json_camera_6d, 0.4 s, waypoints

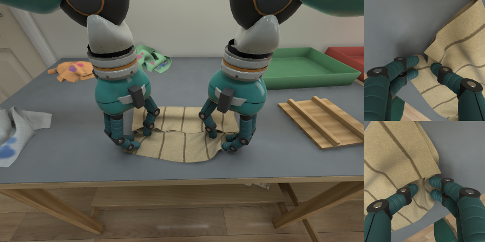R 84 33 316, -1 71 71, 79 44 -42, 17, tips 0 -19 147, 12 15 147, -12 17 148. L -91 30 320, 0 70 71, 68 -52 51, 18, tips 0 19 146, 12 -16 147, -12 -17 147. Base. Head 0 45. Camera 265, 0 -71 -71
{"right": {"position": [0.084, 0.033, 0.316], "rotation": [0.609, -0.559, 0.563, 0.793, 0.436, -0.425], "gripper": 0.017, "thumb": [0.000, -0.019, 0.147], "index": [0.012, 0.015, 0.147], "middle": [-0.012, 0.017, 0.148]}, "left": {"position": [-0.091, 0.030, 0.320], "rotation": [-0.734, -0.482, 0.479, 0.679, -0.523, 0.514], "gripper": 0.018, "thumb": [0.000, 0.019, 0.146], "index": [0.012, -0.016, 0.147], "middle": [-0.012, -0.017, 0.147]}, "base": [0.000, 0.000, 0.000], "head": [-0.002, 0.785]}

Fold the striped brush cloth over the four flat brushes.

{"right": {"position": [0.086, 0.037, 0.319], "rotation": [0.609, -0.559, 0.563, 0.793, 0.430, -0.431], "gripper": 0.009, "thumb": [0.000, -0.016, 0.145], "index": [0.012, 0.005, 0.147], "middle": [-0.012, 0.015, 0.146]}, "left": {"position": [-0.092, 0.034, 0.322], "rotation": [-0.734, -0.481, 0.479, 0.679, -0.519, 0.519], "gripper": 0.000, "thumb": [0.000, 0.017, 0.145], "index": [0.012, -0.007, 0.147], "middle": [-0.012, -0.006, 0.147]}, "base": [0.000, 0.000, 0.000], "head": [-0.005, 0.784]}
